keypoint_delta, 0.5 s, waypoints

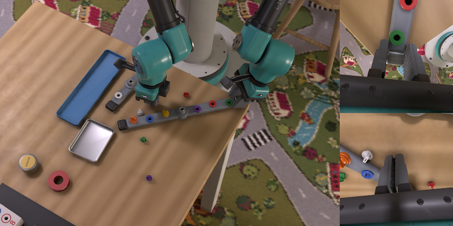R -23 1273 775, 0 100 -1, 36 0 93, 3. L 218 1279 784, -39 92 -10, -25 0 97, 27. Camera 1301, 2 87 50, 100 -2 0

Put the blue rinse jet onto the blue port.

R498454460500500505496500497 L500500500507500474493500526
